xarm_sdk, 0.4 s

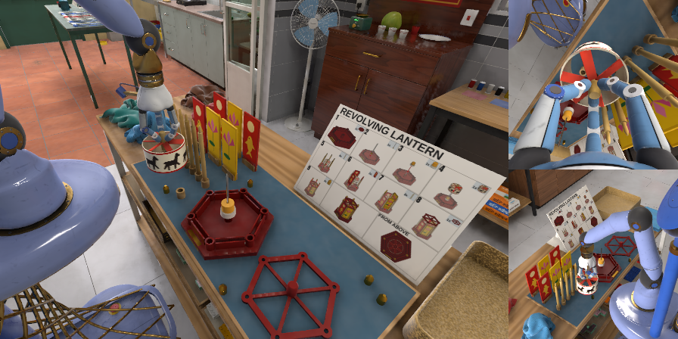R 381 67 1000, 0 1 -100, 98 21 0, 12, tips 0 -12 146, 13 8 146, -13 8 146. Base. Camera 187 -594 1396, 49 61 -62, 80 -60 4
arm.set_servo_cartesian([380.7, 66.9, 999.8, -179.9, -0.9, 101.9])
arm.set_gripper_position(75)
arm.move_thumb(0.0, -12.3, 146.3)
arm.move_index(13.1, 8.1, 145.9)
arm.move_middle(-12.7, 8.1, 146.3)
base.move(0.0, 0.0, 0.0)

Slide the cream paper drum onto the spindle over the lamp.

arm.set_servo_cartesian([390.5, -16.1, 1047.9, -179.5, -0.5, 101.9])
arm.set_gripper_position(0)
arm.move_thumb(0.0, 3.6, 137.9)
arm.move_index(-6.0, -3.5, 133.7)
arm.move_middle(6.6, -3.7, 133.8)
base.move(0.0, 0.2, 0.0)
